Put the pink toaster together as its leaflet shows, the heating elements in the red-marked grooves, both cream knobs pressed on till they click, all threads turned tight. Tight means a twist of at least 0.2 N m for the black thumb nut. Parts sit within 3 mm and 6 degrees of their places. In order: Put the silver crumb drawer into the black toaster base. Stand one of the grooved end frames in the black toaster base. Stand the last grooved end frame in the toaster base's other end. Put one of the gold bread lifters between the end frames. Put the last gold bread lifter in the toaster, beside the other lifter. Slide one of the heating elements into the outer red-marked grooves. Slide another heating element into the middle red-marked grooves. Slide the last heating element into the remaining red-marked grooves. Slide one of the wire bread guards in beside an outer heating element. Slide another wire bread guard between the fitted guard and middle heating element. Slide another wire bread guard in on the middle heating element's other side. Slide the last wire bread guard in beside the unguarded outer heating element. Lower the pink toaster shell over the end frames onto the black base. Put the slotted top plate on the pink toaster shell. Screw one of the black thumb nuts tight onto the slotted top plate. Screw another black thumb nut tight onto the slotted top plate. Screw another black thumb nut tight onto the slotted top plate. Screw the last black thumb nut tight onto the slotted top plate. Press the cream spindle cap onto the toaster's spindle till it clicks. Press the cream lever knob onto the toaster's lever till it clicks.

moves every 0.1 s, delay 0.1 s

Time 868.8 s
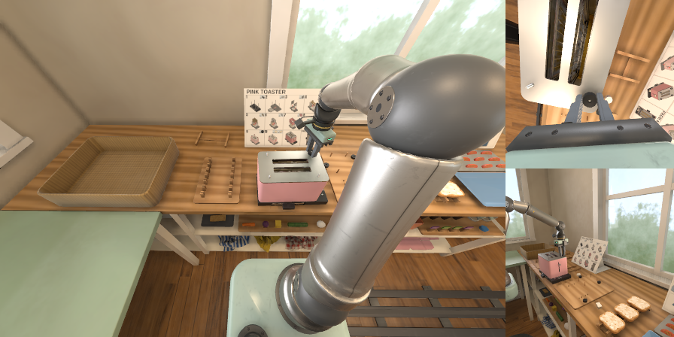C550 R554619366500600500487500599026e539523285

R500500500500555499490
R500500500500555499500
R500500500500554500500
R500500500500554500500
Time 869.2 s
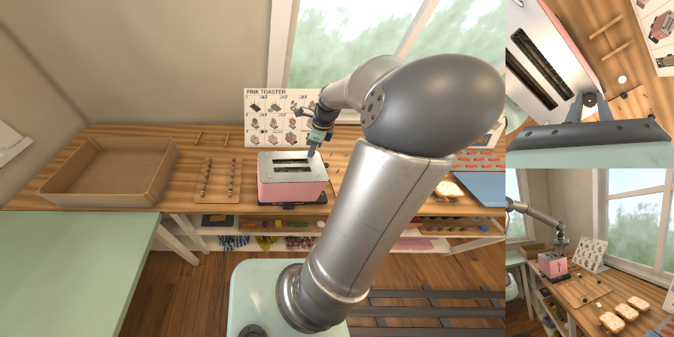C550 R554619366500600500564500577026e537523285

R500500500500555500500
R500500500500555499500
R500499500500554499500
R500499500500554499500
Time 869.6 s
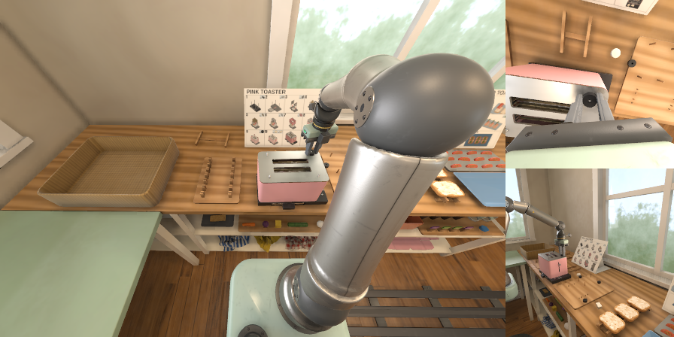C550 R554619366500600500600500504026e535523286

R500499500500555499500
R499499500500555499500e491500501
R499499500500554499500
R499499500500554499500
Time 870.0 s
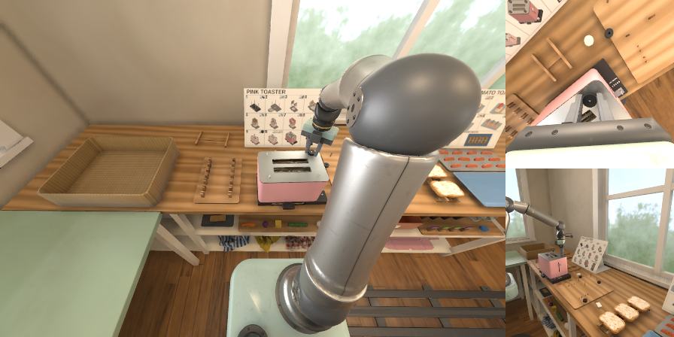C550 R554619366500600500570500428026e532523286

R499499500500555500500
R499499500500555500500
R499499500500554499500
R499499500500554499500
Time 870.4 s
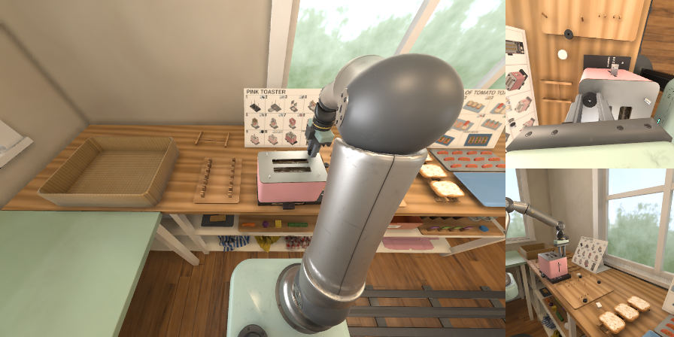C550 R554619366500600500494500400026e529523287

R499499500500554500500
R499499500500554500500
R499499500500555500500
R499499500500555500500
